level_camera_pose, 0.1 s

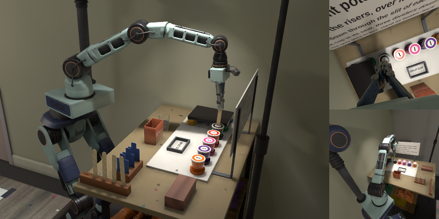R 267 597 1379, 9 99 -5, -48 0 -88, 1. Base. Camera 775, 1 41 91, 100 -2 0
R567649595509599495452500412001 B500500500

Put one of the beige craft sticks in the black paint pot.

R567651595509599495452500412000
